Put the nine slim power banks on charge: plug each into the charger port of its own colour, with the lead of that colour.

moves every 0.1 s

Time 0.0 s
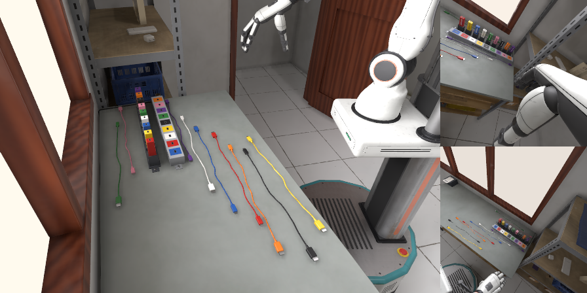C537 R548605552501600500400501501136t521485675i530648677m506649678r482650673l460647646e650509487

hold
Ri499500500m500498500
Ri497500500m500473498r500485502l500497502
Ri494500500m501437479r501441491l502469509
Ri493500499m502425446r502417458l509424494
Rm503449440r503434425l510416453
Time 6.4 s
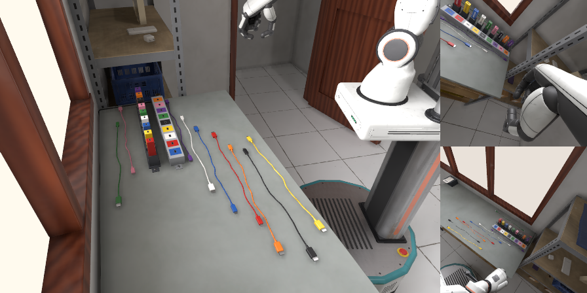C537 R538597558510597522401510498012t524543655i525590657m509562605r486557594l469556585e643492493

R477510502511495500500
R473509500511494501500
R469508496512494503500
R465507492512492504500
R461507486512490505500
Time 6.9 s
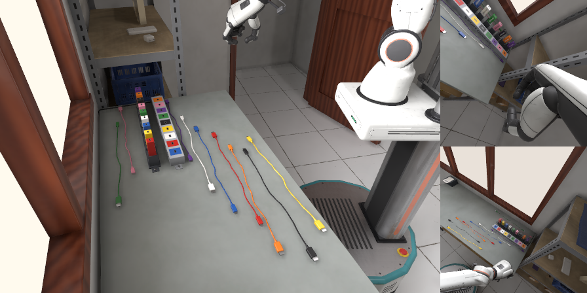C537 R523601558505591541401510489012t524543655i525591657m509562605r486557594l469556585e635493497

R457506480512489507500
R454505472511487508500
R451504464509485509500
R450505454508483510500
R450506441506480511500
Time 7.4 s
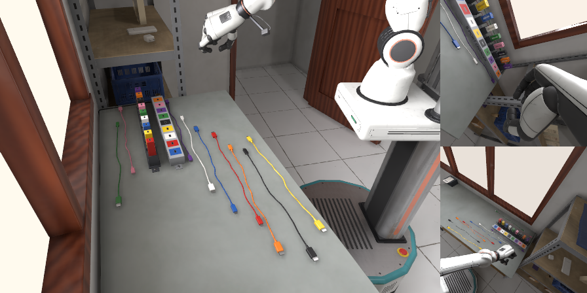C537 R493604540478580556407501462012t524543655i525591657m509562605r486557594l469556585e623495498

R452507428504478512500
R456509415502476512500
R464511407500474511500
R474510411500473510500
R482507427500474511500
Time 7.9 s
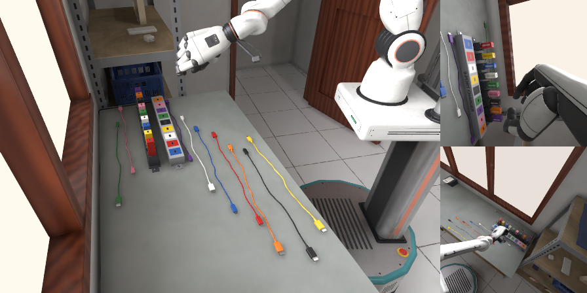C537 R471609495441570541434489426012t524543655i525591657m509562605r486557594l469556585e610499493

R488502448500476512500
R492499462501478512500
R496498466501479512500
R500498466501479512500
R504498465501478512500
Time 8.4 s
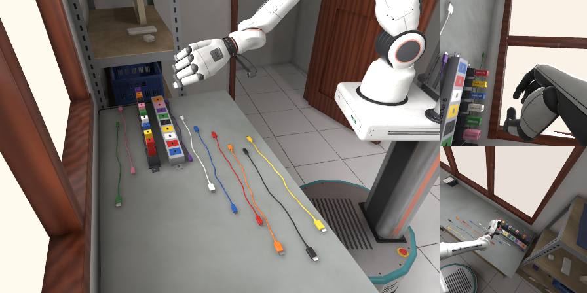C537 R466607472417553515471481406012t524543655i525591657m509562605r486557594l469556585e602503492

R508499464500478511500
R513500463500478511500
R518500463499477511500
R523501465499477511500
R527501467498478510500
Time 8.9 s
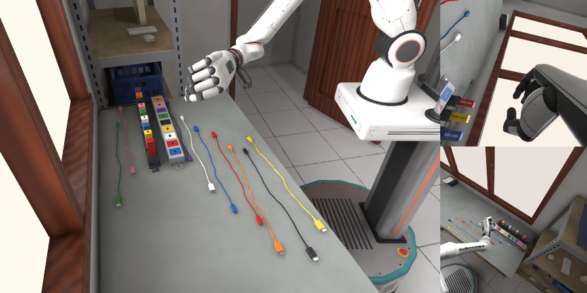C537 R475607449409536479515480403012t524543655i525591657m509562605r486557594l469556585e595508493

R532501465497476509500
R536502458497471506500
R537504452499468499500
R536507455503469493500
R534510464506471490500
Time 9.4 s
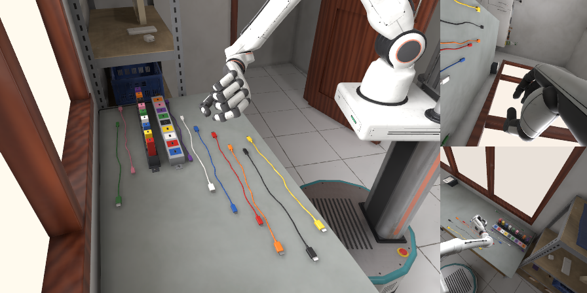C537 R495610424432536436561479424012t524543655i525591657m509562605r486557594l469556585e588514491

R534514474509473489500
R533517483512474489500
R531519490514476489500
R528519498516479490500
R525520505518481491500
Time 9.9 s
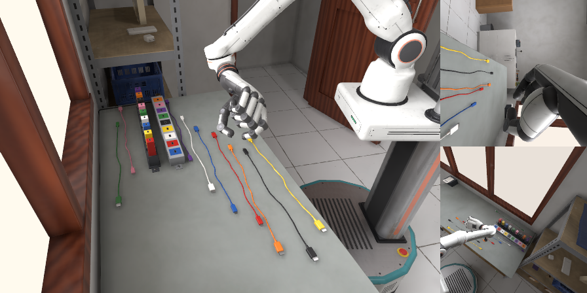C537 R512621416470561426584479449012t524543655i525591657m509562605r486557594l469556585e582520485

R520519511519483492500
R516518516520484492500
R512516520522486493500
R507514523523488496500
R503512524522490497500
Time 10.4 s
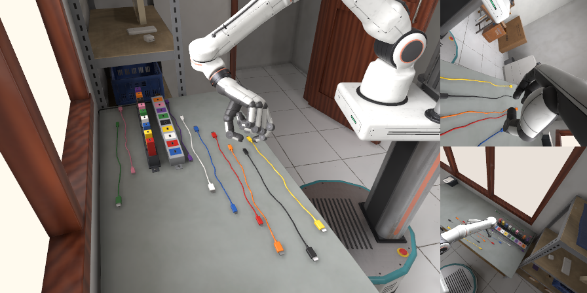C537 R522633428499589454594485469012t524543655i525591657m509562605r486557594l469556585e577526479

R499509525522492498500
R496507526522493499500
R494504525521494501500
R492502525520495502500
R490499523519496503500
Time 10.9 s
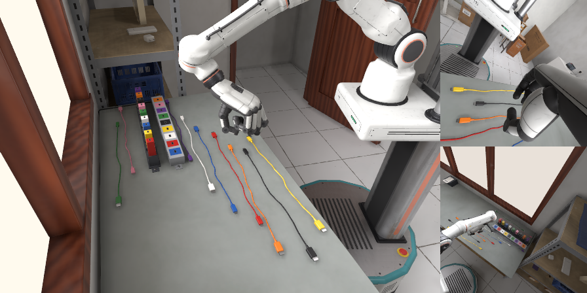C537 R519637444503600491597495476012t524543655i525591657m509562605r486557594l469556585e575530474

R489497522518497503500
R489496520517497503500
R489495518516498504500
R489494516514499504500
R490493514512499504500
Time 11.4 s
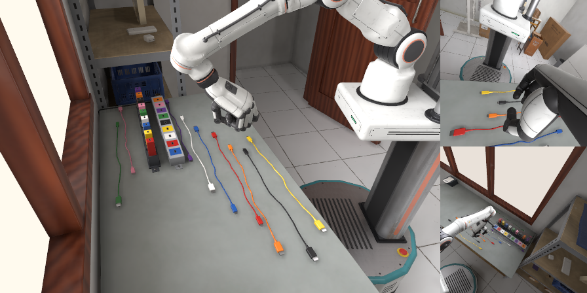C537 R513635454499598518598505480012t524543655i525591657m509562605r486557594l469556585e573534470

R490493512511499504500
R492494510509499504500
R493495509508499504500
R495495507506499503500
R497496505504499502500
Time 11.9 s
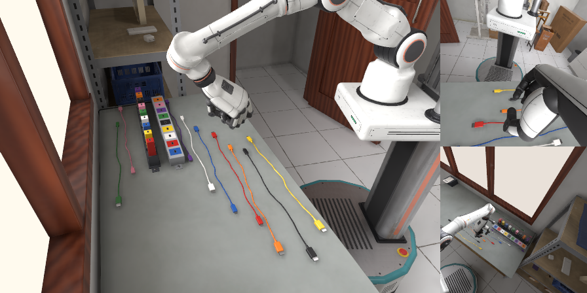C537 R507632460492594534598514484012t524543655i525591657m509562605r486557594l469556585e573536468

R498497504503500501500
hold
hold
hold
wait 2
R502498501
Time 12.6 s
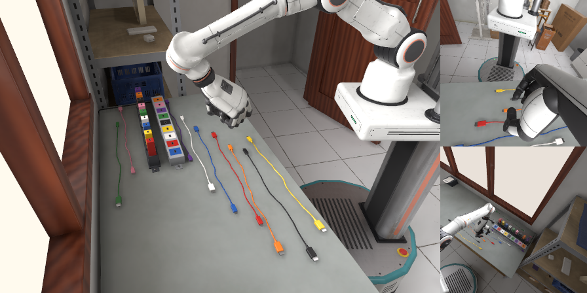C537 R507632461491593536598515484012t524543655i525591657m509562605r486557594l469556585e573536468

hold
R502498502
hold
R501499501
hold
B502495503
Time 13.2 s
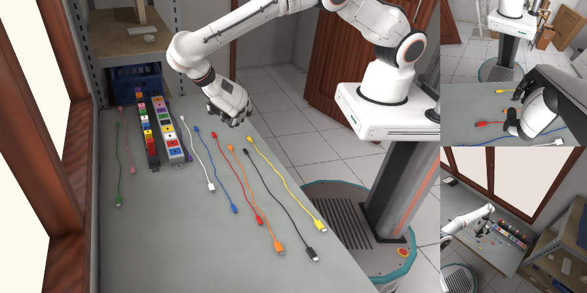C537 R507631461491593536598515484012t524543655i525591657m509562605r486557594l469556585e573536468

B507487509
B512476515
B517467521
B521458527
B525452532
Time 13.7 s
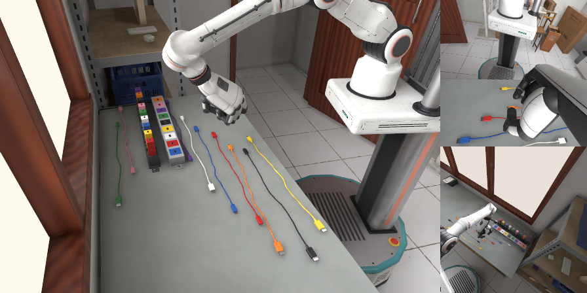C537 R502631465489593536598515490012t524543655i525591657m509562605r486557594l469556585e567536476

B528447535
B530443537
B531441538
B531442538
B530445537
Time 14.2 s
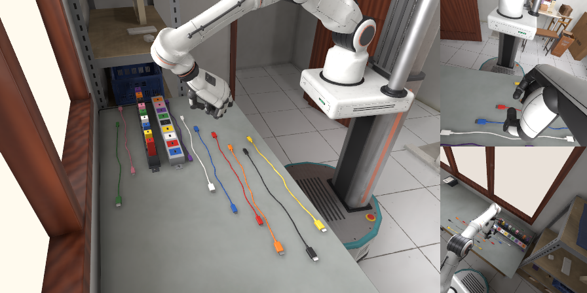C537 R490631474484593534599515504012t524543655i525591657m509562605r486557594l469556585e553536493

B527449534
B524453531
B520460526
B516469520
B511479514
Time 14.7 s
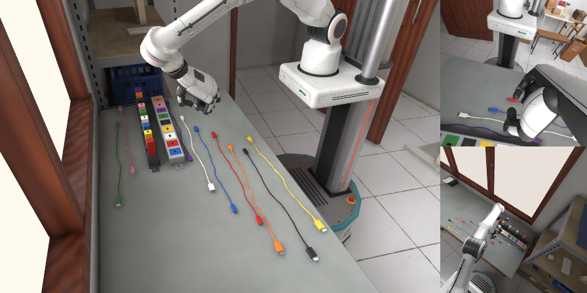C537 R480631479481593532598515515012t524543655i525591657m509562605r486557594l469556585e541536505

B506489508
hold
hold
hold
hold
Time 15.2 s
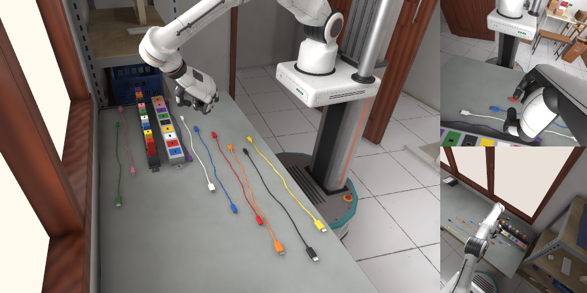C537 R479631479480593531598515516012t524543655i525591657m509562605r486557594l469556585e539536506

hold
R501504502
R501511502
R500522503
R499532504
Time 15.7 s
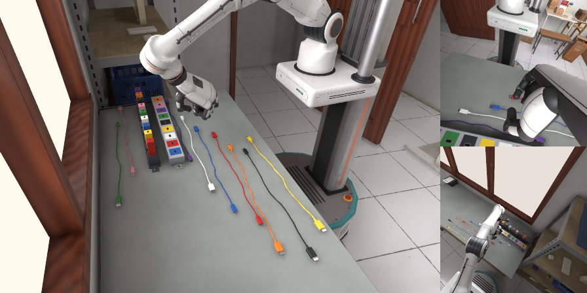C537 R479639479481593532598515516012t524543655i525591657m509562605r486557594l469556585e538538506

R500538504
R500535504
R500525503499500501500
R500514502
R500505501
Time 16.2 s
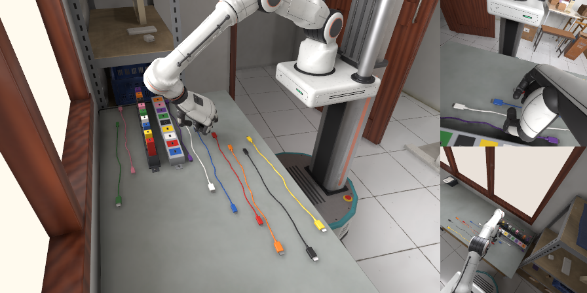C537 R479653481480593532598515516012t524543655i525591657m509562605r486557594l469556585e535545504

hold
hold
hold
R501501510
R500504519500501500500
R500508525
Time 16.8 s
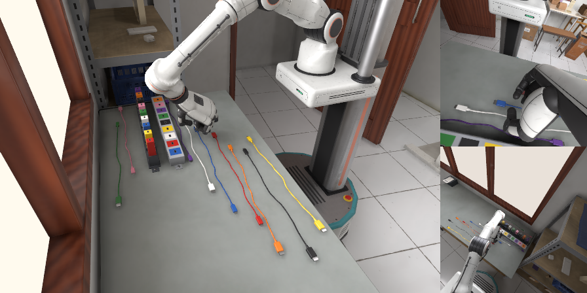C537 R478654484480593532598516515012t524543655i525591657m509562605r486557594l469556585e535543506

R500511526
R501512518
R500510509
hold
R501501501
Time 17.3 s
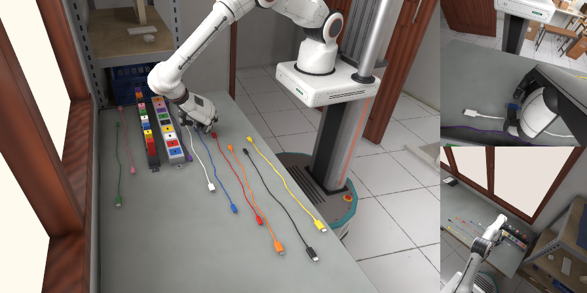C537 R478660492481593532598515515012t524543655i525591657m509562605r486557594l469556585e533543509

hold
hold
hold
R500500500
hold
R500500500
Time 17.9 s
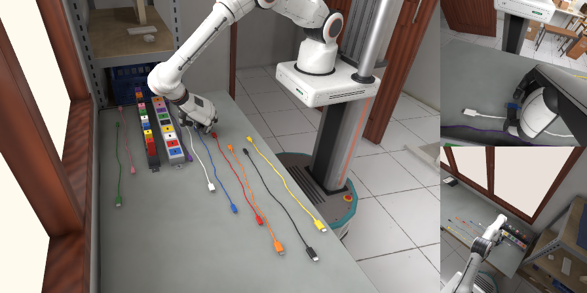C537 R478660492481593532598515515012t524543655i525591657m509562605r486557594l469556585e533543508

R499500500
R500501500
R500501501
R500501501
R500501501
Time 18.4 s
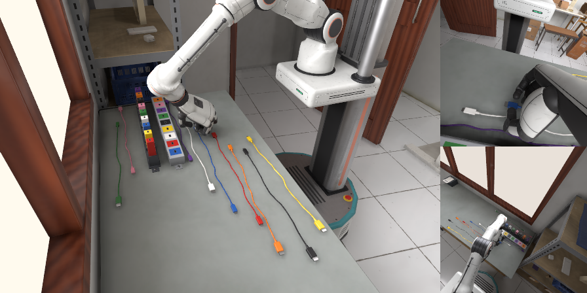C537 R478661491481593532598515515012t524543655i525591657m509562605r486557594l469556585e533544508

R501501501
R501501501
R501502501
R501502501
R501501501
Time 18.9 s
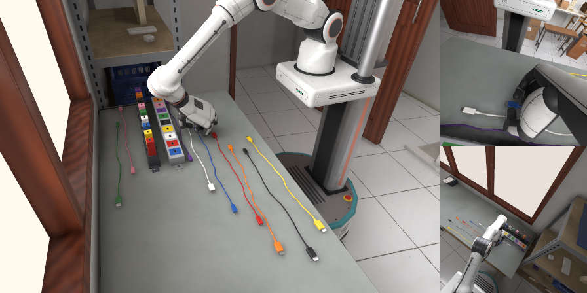C537 R478663491480593532598515515012t524543655i525591657m509562605r486557594l469556585e533545508

R500501501
R500502501
R501502501
R501501501
R501502501
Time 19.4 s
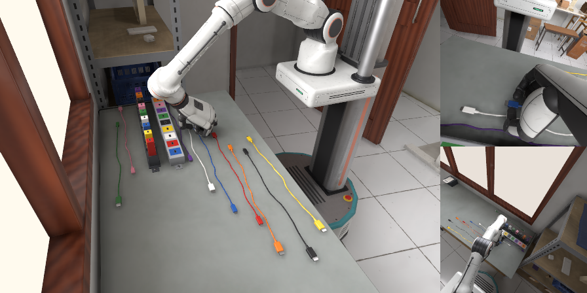C537 R478664491481593532598515515012t524543655i525590656m509562605r486557594l469556585e532545508

hold
R500499501i499501501
hold
R501499501
hold
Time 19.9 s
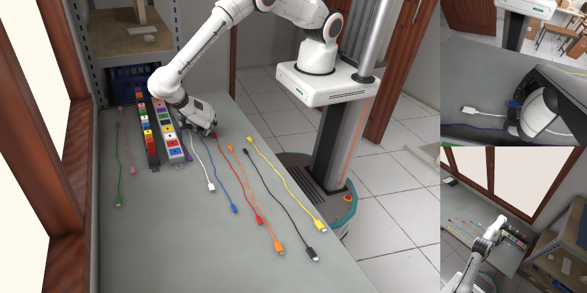C537 R478663491481593532598515515012t524542655i525590656m509562605r486557594l469556585e532545508

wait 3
R501498501t500503500i500498501
Rt500505500i500495500
Rt500505500i501495500
Ri501494500
R500499501t500502500i501495500
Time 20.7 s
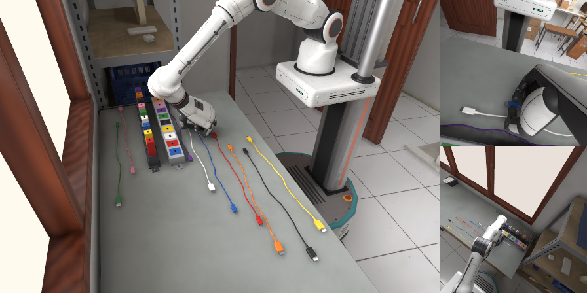C537 R478663491481593532598515515005t524547655i525586657m509561605r486557594l469556585e533545508

Rt500502500i501494500
Rt500503500i500494500
Rt500504500i500494500
Rt501504498i501495497m500500499r500500499l501500499
Rt502514492i503487491m500500496r500501496l501500497
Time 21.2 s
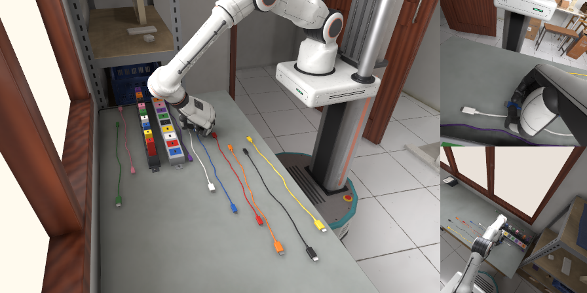C537 R478663491480593532598515515000t524549656i526580658m509561605r486557594l470556585e533545508

Rt503523487i504479485m500500495r500500496l501501496
Rt503526485i505477484m500500495r500500496l501501496
Rt503527485i504475484m500500495r500500496l501501496
R501497501m500500496r500501496
R501494501t503528484m500500496r500501496l500501497
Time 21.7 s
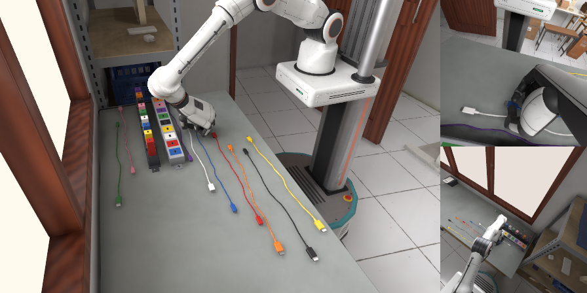C537 R478663491480593532598515515000t525549656i526580657m509562597r486557587l470557578e533545508

R501490501m500500496r500501496l500501497
R500487501m500500496r500501496l500501497
R500483501m500501496r500501496l500501497
R500482501
R501487501m500502498r499502498l500501498
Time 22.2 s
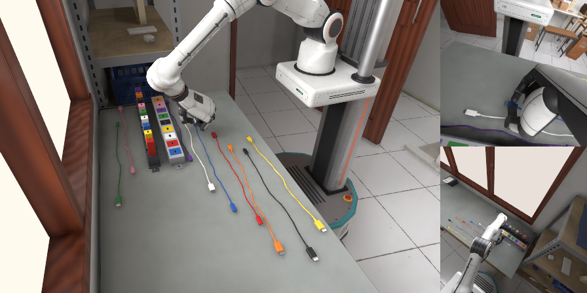C537 R478656491480593531598516515001t525549656i526580658m509562591r486559581l469559574e534541509

hold
hold
hold
R501494497499501502500t503526485i505477485m500500499r500501499
R502488491497502504500t502523487i504479487
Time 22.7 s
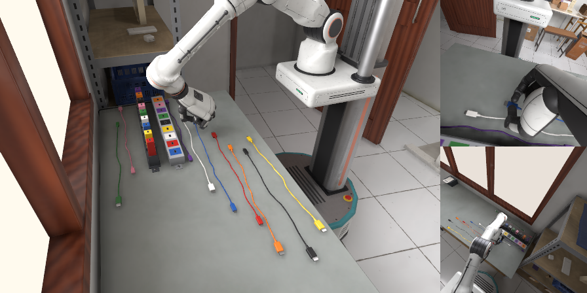C537 R478654491480593531598517514001t525549656i526580658m509564589r486560580l469560572e535539509

R505476481493504508500t502521489i504481489
R507466472490506512500t502520490i504482490
R508460468489506513500t502519490i504483490
R508461468488505512500t502518491i504484491
R507463470487504512500t501517491i500485491
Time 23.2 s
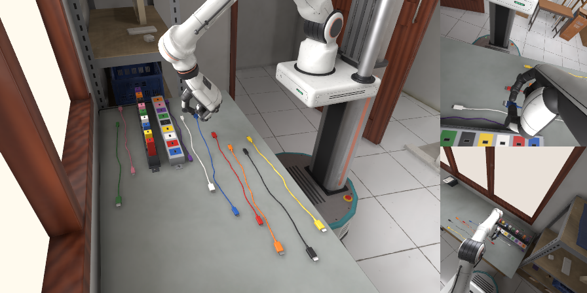C537 R480637475463591519593538501000t523550655i534578658m509564589r486561579l469560572e548521512

R507464472486502511500t503516492
R506467475484502510500t505515492
R505471477483503508500
R505475481484505505500i503485491
R504480485484508502500
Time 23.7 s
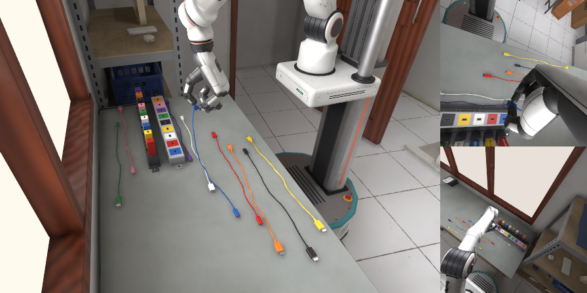C537 R482622461448585499584551484001t525549656i526580658m509564589r486561579l469560572e562507520

R502484490485511500500t501516492
R502487493486513499500
R502489493487514497500
R502490494488514496500
R501491495489514496500
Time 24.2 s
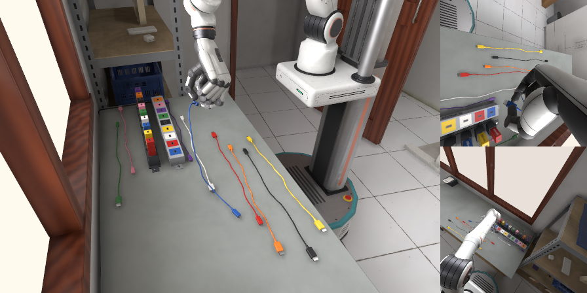C537 R483614454448585489576541450001t525549656i526580658m509564589r486561579l469560572e567502527

R501492496490514496500
R501493497490514495500
R501493497490515494500
R501494497491515494500
R500494497491514495500
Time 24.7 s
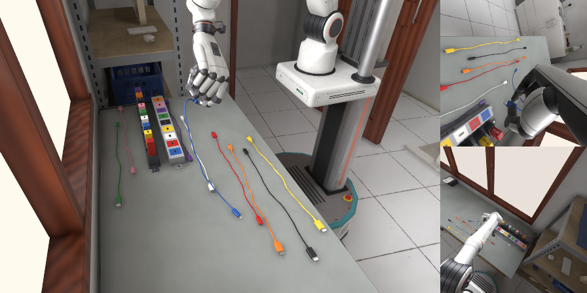C537 R484611451453588489561523424001t525549656i526580658m509564589r486561579l469560572e569500530

R501493498491514494500
R501493498491515494500
R501494498491515493500
R501496498492514492500
R500495498492514492500
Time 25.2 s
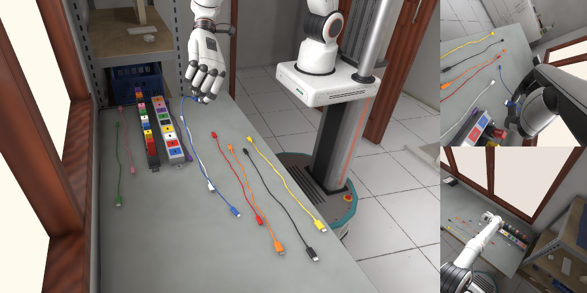C537 R484608449461591487539503408001t525549656i526580658m509564589r486561579l469560572e571499533

R501495498492514492500
R501495499492514492500
R501496499492514491500
R501496499492515491500
R500495499493514492500
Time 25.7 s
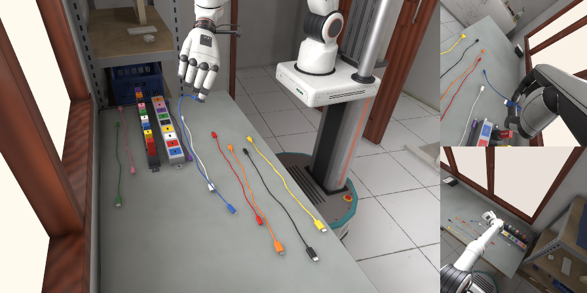C537 R485607447473595482511485402001t525549656i526580658m509564589r486561579l469560572e572498535

R501496499493514492500
R501496499492514491500
R501496500492514491500
R500496500492514491500
R501496499493513491500
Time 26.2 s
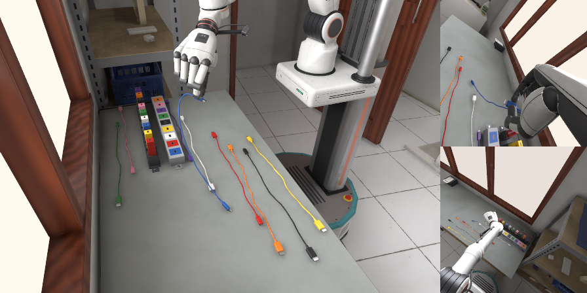C537 R485605446483595475481472406001t525549656i526580658m509564589r486561579l469560572e574497536

R501496499493513490500
R501496500492513490500
R501497500492512490500
R500497500493512489500
R500498500493513489500
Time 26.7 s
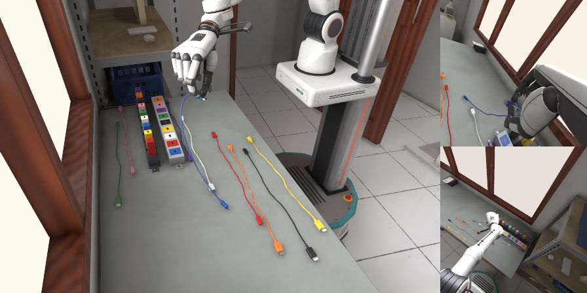C537 R486604444494594465456467417001t525549656i526580658m509564589r486561579l469560572e575497537

R501497500492513490500
R502497500492513490500
R501497500493513489500
R501497500493512489500
R501497500493512490500
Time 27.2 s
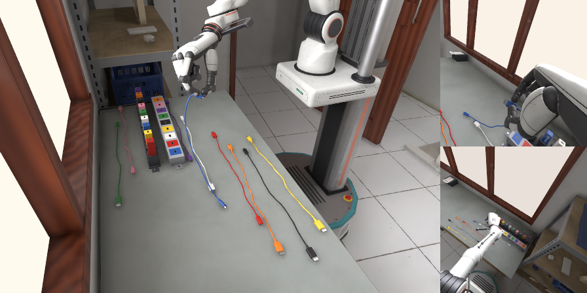C537 R486602443504587452428469438001t525549656i526580658m509564589r486561579l469560572e577496538

R501497500492513490500
R502497500492513489500
R502498500493513489500
R501497500492512489500
R501498501491512489500
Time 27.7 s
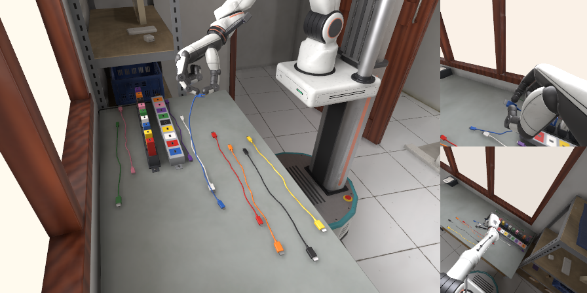C537 R487601441508579439412477459001t525549656i526580658m509564589r486561579l469560572e579496538

R500497501491511489500t500516492
R501497500492511489500
R501498500492511489500
R501498500491511489500
R501498500491511489500
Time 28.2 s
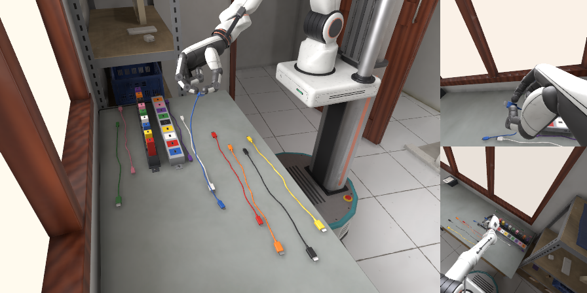C537 R487599440508565424401494484001t523549656i526580658m509564589r486561579l469560572e580495538

R501498500491512488500
R501497500491512488500
R502498500492510489500
R502499500496506494500
hold
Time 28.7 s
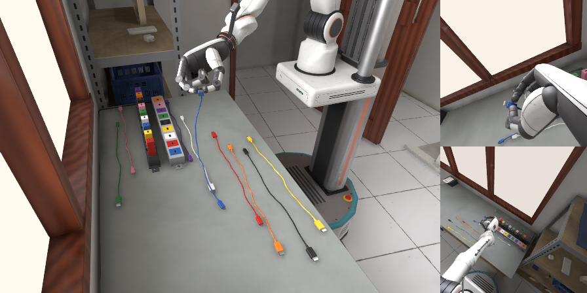C537 R487598439504552414401513503001t523549656i526580658m509564589r486561579l469560572e581495538

R500498501500500500500
hold
hold
R501499501496505495500
R502498500492510490500
